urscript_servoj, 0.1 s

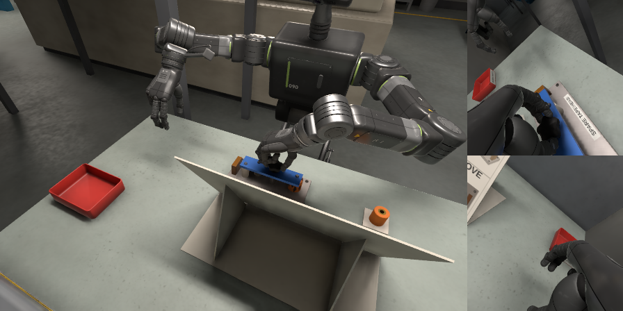R joints 111 64 -77 111 -104 84 -134, 519 -288 994, 0 0 -100, 100 1 0, 62, tips 15 8 124, 24 85 126, 6 85 125, -10 40 66, -21 39 60. L joints 96 29 -69 86 108 -80 -37, 509 34 938, 0 1 -100, 8 100 1, 28, tips 15 -26 124, 25 -69 125, 6 -70 125, -9 -40 62, -21 -39 56. Torso joints 177. Base. Camera 1004 148 1426, -66 -32 -68, -44 90 1
servoj([1.9394, 1.1127, -1.3392, 1.9393, -1.8106, 1.4747, -2.3337]) # right
rq_move(91) # right
set_thumb([0.015, 0.008, 0.124]) # right
set_index([0.024, 0.085, 0.126]) # right
set_middle([0.006, 0.085, 0.125]) # right
set_ring([-0.010, 0.040, 0.066]) # right
set_little([-0.021, 0.039, 0.060]) # right
servoj([1.6841, 0.5020, -1.2046, 1.5095, 1.8817, -1.3886, -0.6396]) # left
rq_move(180) # left
set_thumb([0.015, -0.026, 0.124]) # left
set_index([0.025, -0.069, 0.125]) # left
set_middle([0.006, -0.070, 0.125]) # left
set_ring([-0.009, -0.040, 0.062]) # left
set_little([-0.021, -0.039, 0.056]) # left
set_torso([0.177])
set_base([0.000, 0.000, 0.0000])

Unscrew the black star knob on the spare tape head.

servoj([1.9384, 1.1122, -1.3401, 1.9377, -1.8116, 1.4736, -2.3344]) # right
rq_move(90) # right
servoj([1.7181, 0.5893, -1.2664, 1.7171, 1.6444, -1.2235, -0.0810]) # left
rq_move(220) # left
set_thumb([0.019, -0.063, 0.108]) # left
set_index([0.021, -0.048, 0.118]) # left
set_middle([0.006, -0.050, 0.117]) # left
set_ring([-0.010, -0.040, 0.060]) # left
set_little([-0.020, -0.040, 0.055]) # left
set_base([0.000, 0.000, -0.0003])
